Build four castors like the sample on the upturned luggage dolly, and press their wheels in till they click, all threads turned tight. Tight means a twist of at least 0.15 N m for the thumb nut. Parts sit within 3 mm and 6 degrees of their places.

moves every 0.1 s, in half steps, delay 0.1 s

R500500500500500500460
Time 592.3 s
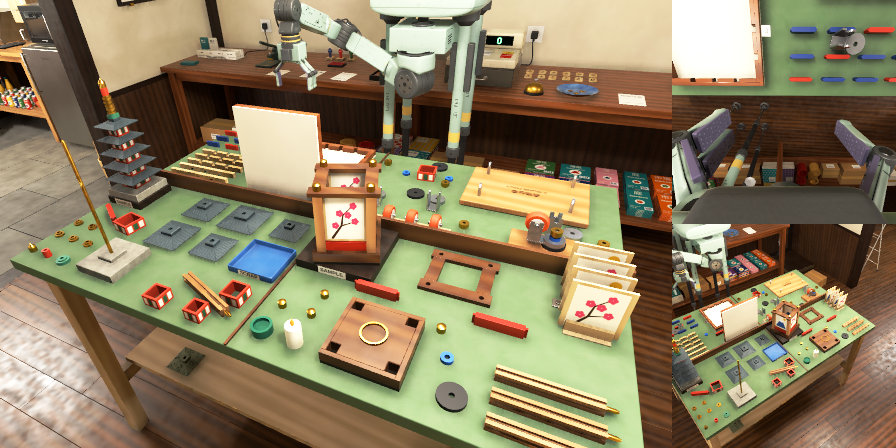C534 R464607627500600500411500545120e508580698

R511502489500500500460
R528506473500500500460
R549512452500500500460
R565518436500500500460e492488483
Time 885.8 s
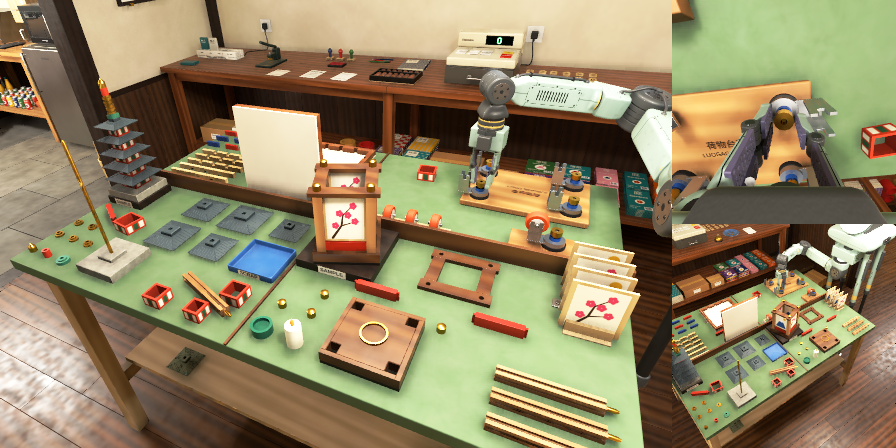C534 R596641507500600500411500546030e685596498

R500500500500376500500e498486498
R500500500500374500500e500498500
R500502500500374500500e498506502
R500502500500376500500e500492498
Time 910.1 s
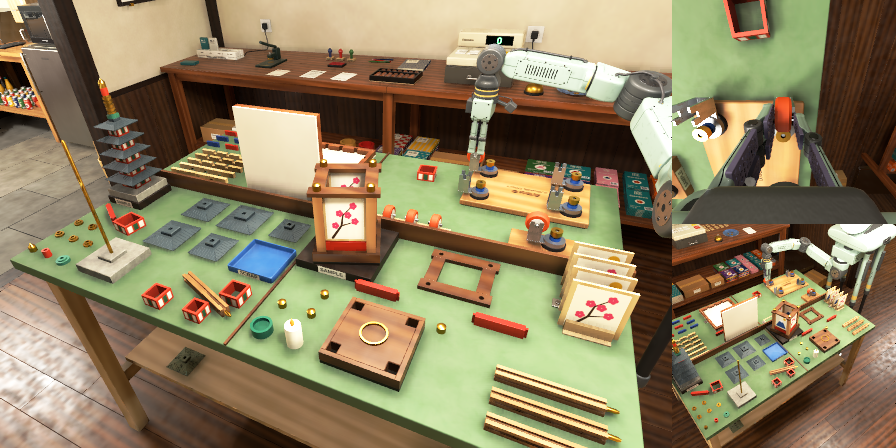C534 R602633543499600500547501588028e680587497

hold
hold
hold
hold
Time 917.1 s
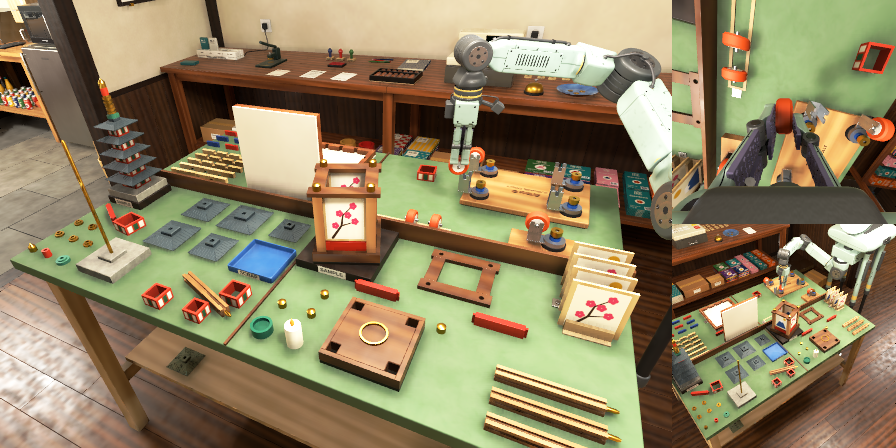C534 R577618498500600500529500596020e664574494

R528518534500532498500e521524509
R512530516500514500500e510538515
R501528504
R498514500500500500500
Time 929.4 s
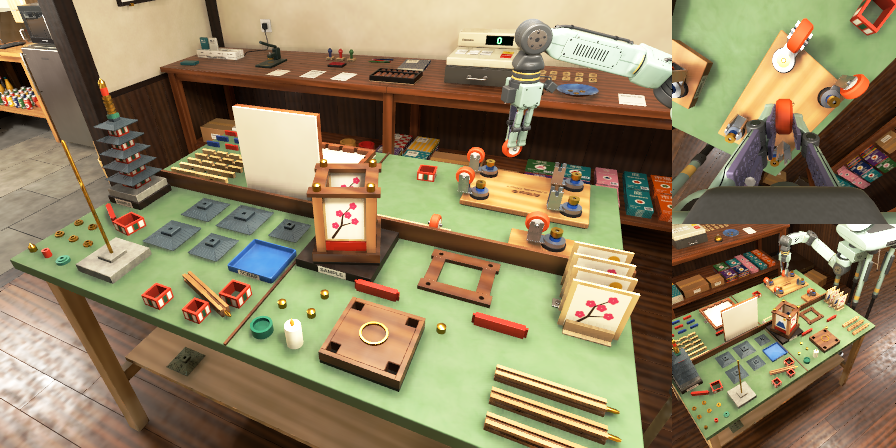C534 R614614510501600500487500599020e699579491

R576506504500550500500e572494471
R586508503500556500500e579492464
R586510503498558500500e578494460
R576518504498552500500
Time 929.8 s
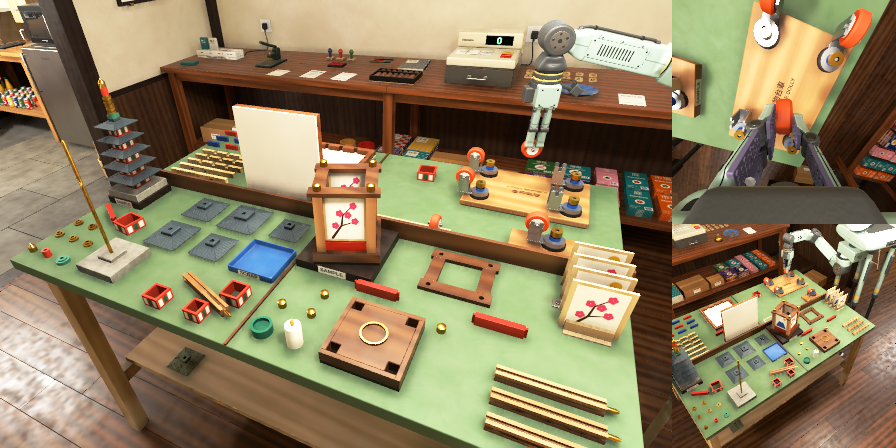C534 R627616511500600500515500599020e713578486

R562526502498540498500
R536530501500524498500
R516528500500510500500
R504518501
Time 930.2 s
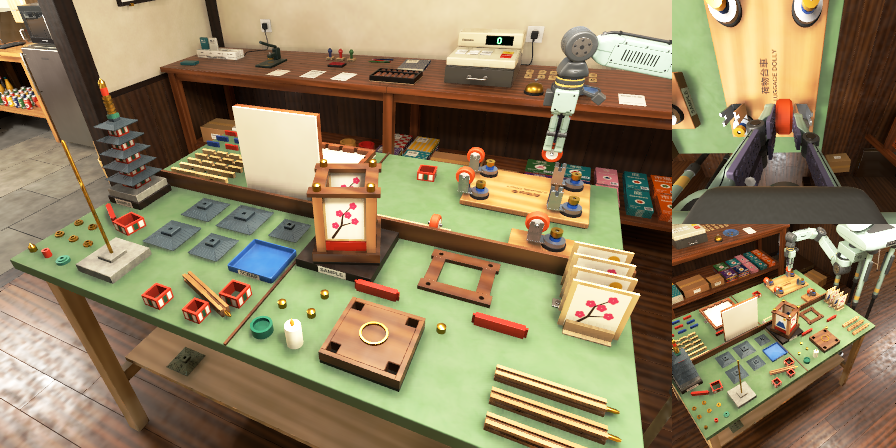C534 R642621511500600500548500588020e724579480

hold
hold
hold
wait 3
R513500506
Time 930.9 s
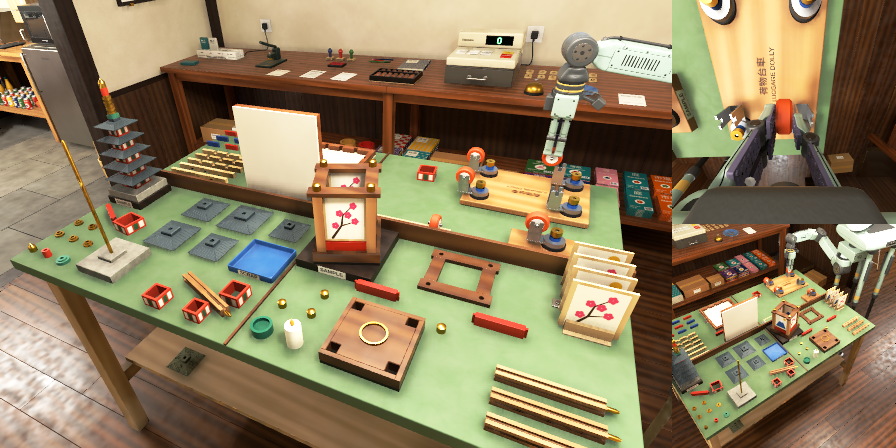C534 R643623511500600500549500587020e725581480

R526502514e518500488
R534502517500498500500
R534502517
R530504514500498500500
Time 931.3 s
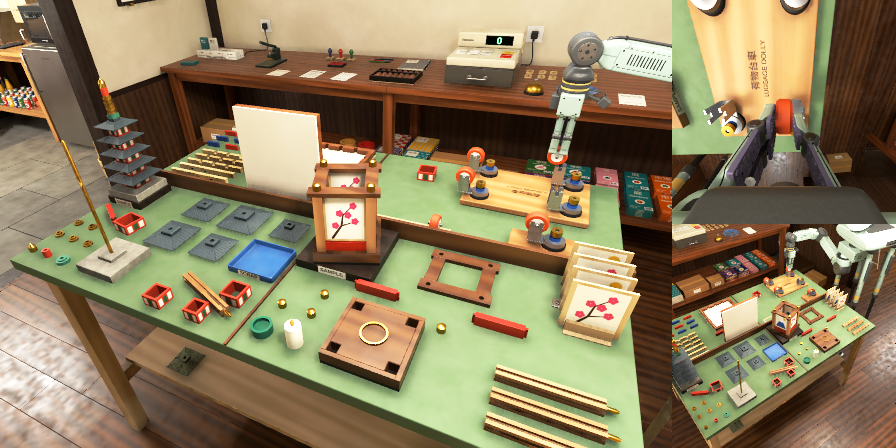C534 R648623514500600500548500588020e728581478

R528508514500498500500
R519514511
R509520505
R502522500
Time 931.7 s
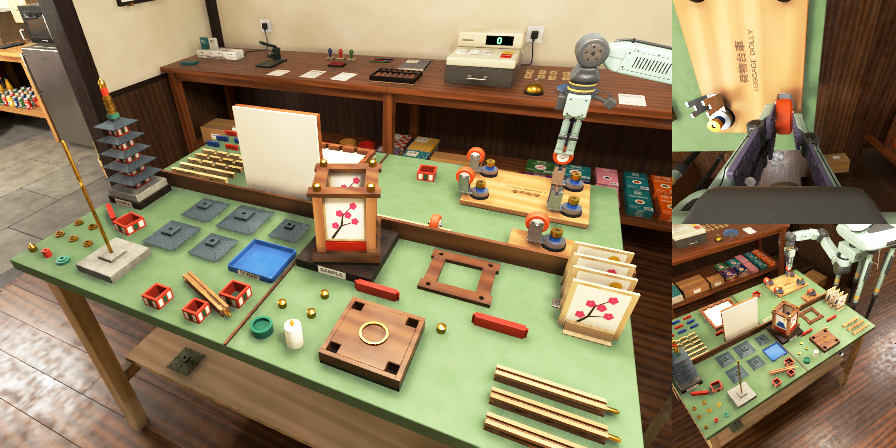C534 R653626517500600500547500588020e732584477

R502522500
R500522500
R500522500e504504499
R500522500
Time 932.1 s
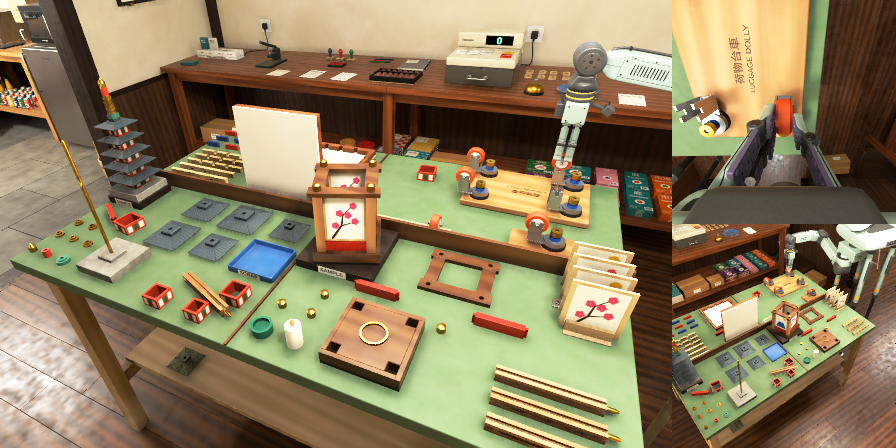C534 R653630516500600500547500588020e732586477

R500522500
R500522500
R500522500
R500520500
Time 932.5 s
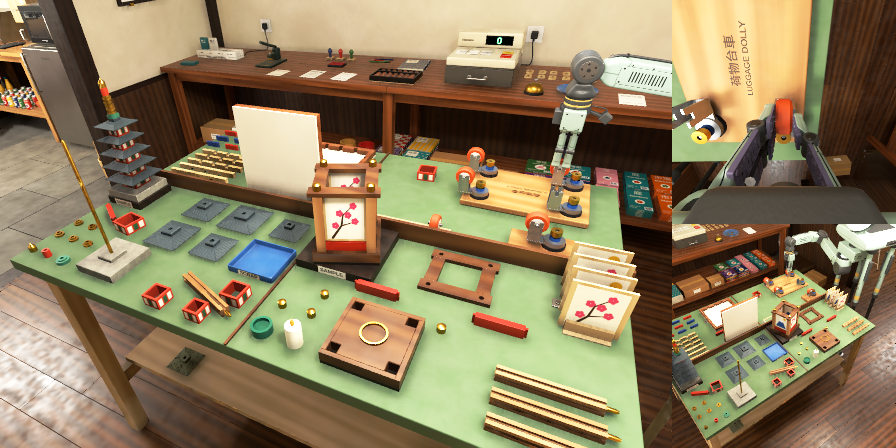C534 R653635517500600500547500588020e733588477

R500526500
R500530500
R502534500
R502534500
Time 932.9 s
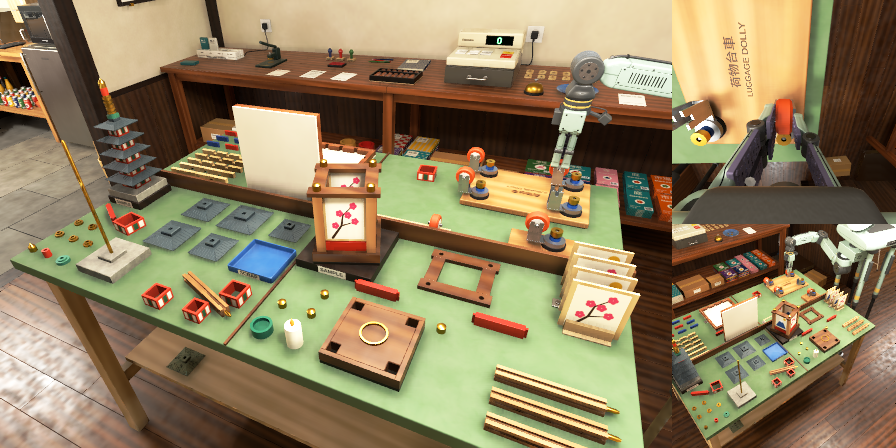C534 R653635517500600500547500588020e733589478

R502532500
R502522500
R502510500
R504500499e501492496
R504492499
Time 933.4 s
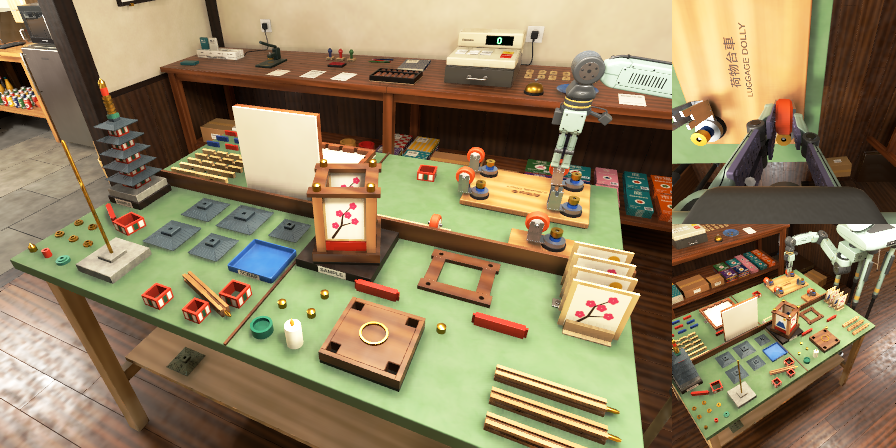C534 R653635517499600500547500588020e733589478

R502492498
hold
hold
R500494500499500496540
R500494500501500496540
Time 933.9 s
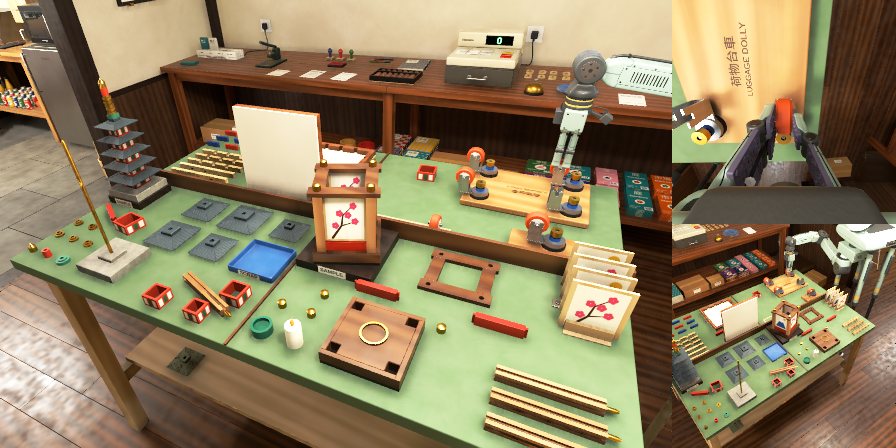C534 R653635517499600500547500588020e734588477

R500494500500500498540
R500500500498500500538
hold
hold
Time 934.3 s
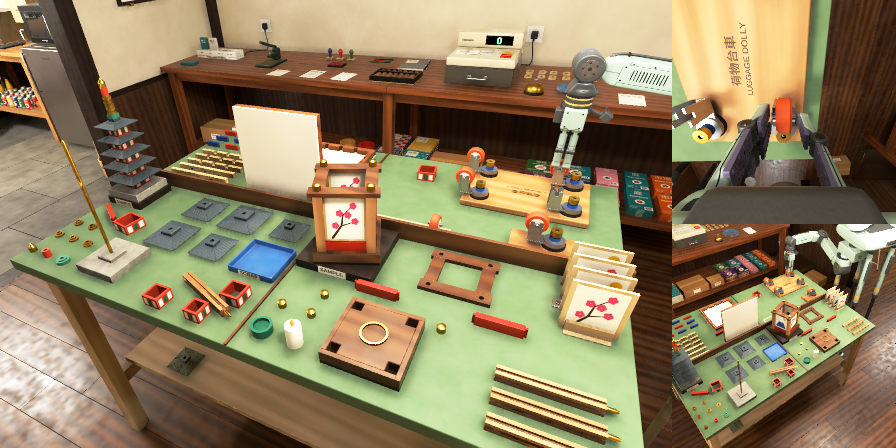C534 R653634517500600500547500588040e733588477

hold
hold
R500488500
R500468500
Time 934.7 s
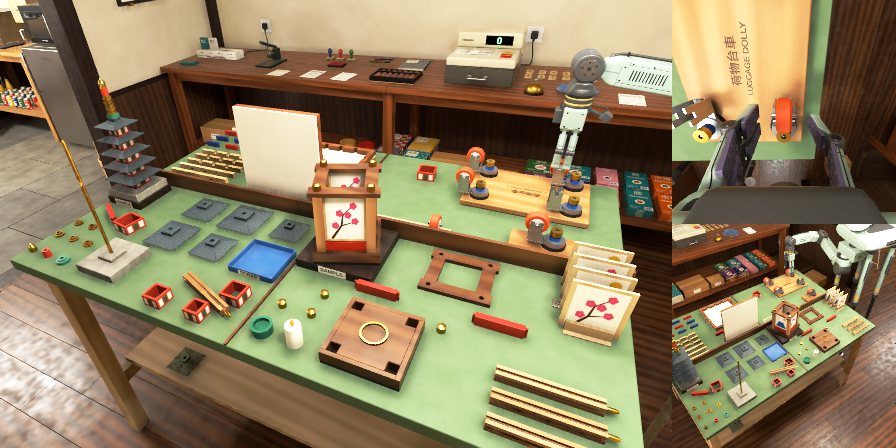C534 R653634517500600500547500588062e733588477

R492450497500496500500
R477442489500490500500e477468505
R454454480500478498500e464470515
R428476466500466498500e448482529
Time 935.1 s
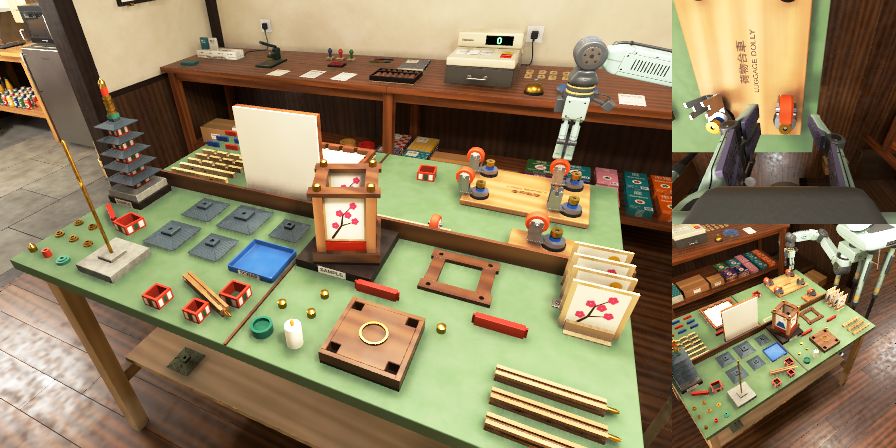C534 R651625516500600500545500590062e731584477

R409498460500458498500e436494540
R401508455500454500500e430500541
R401512455500452500500e424502540
R399514454500452500500e420508540
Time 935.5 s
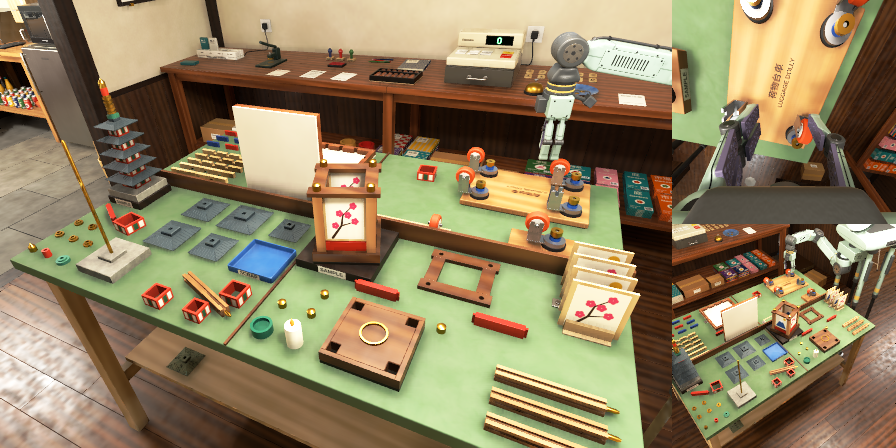C534 R634622508501600500518500598062e718581485

R399514456500452502500e417506535
R401514457500452502500e415504529
R401512457500452502500
R399514454500452500500
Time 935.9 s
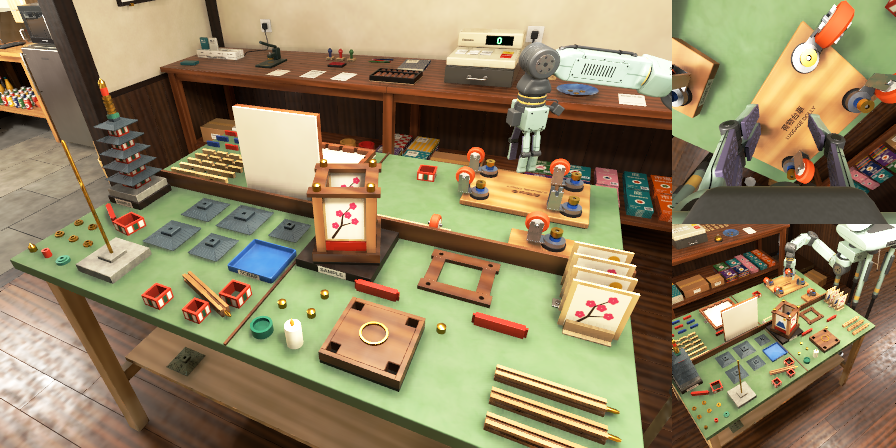C534 R613625499501600500483500599062e701582492

R403516457500454500500e405508516
R399514454500452502500e400510511
R401512455500454502500e400512505
R397514454500452502500e397512498
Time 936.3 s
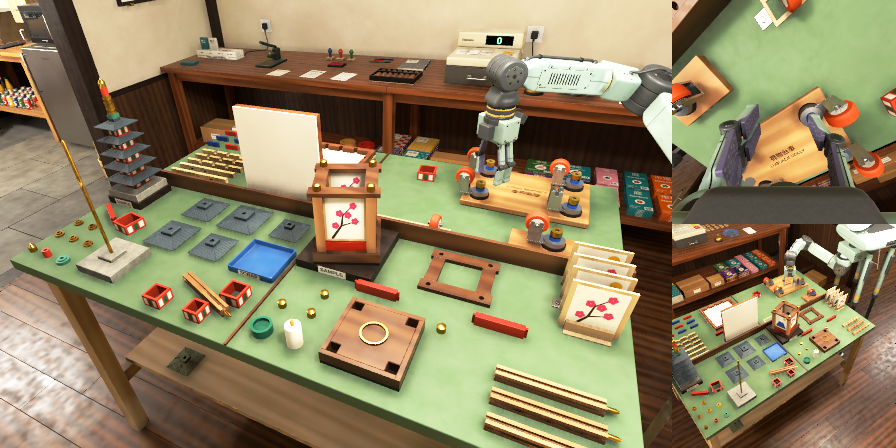C534 R592628489501600500450500587062e680584496

R401514457502452502500e400508491
R399514454502452502500e399514487
R407518457500456502500e407518484
R420528465500462502500e422516481
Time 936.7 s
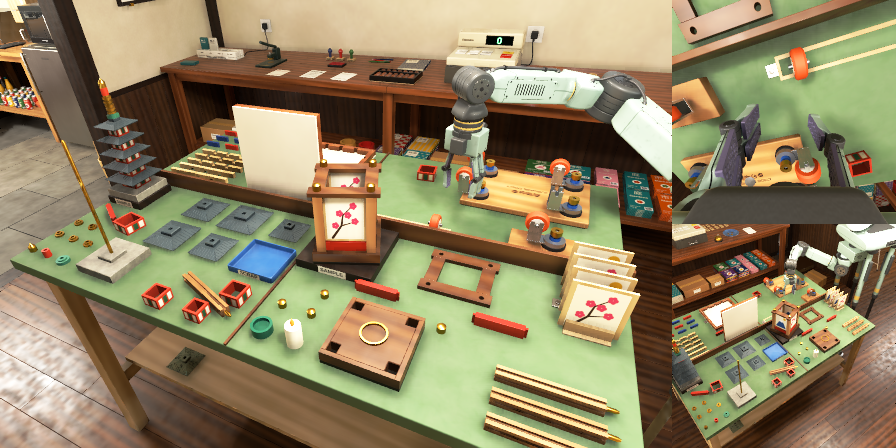C534 R571631479501600501423500564062e658586494

R441534476500472502500
R467538488500484502500
R488532496
hold
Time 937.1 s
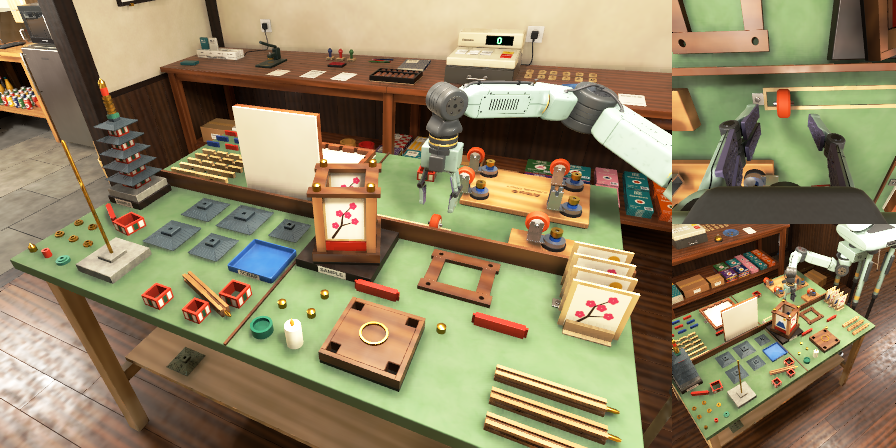C534 R558638474501600500412500547062e645590491

hold
hold
hold
hold
R501518496500498500471
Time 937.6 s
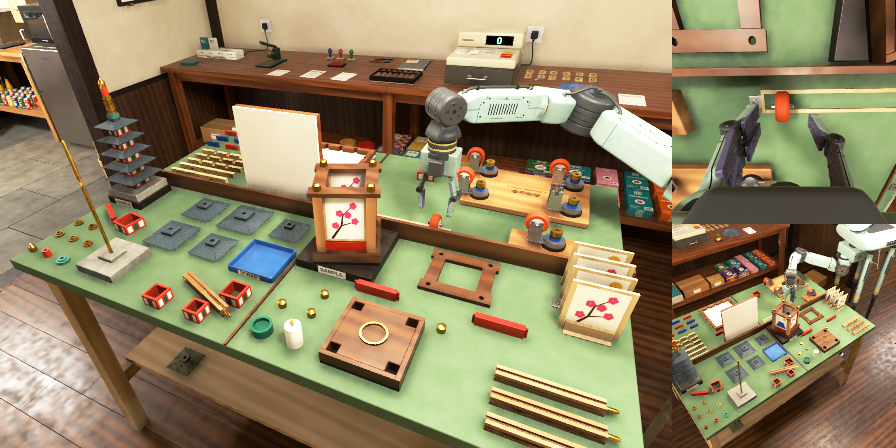C534 R558639474500600501411500546062e645591492

R503534492500496500500
R503538494
R502528498
R500516500
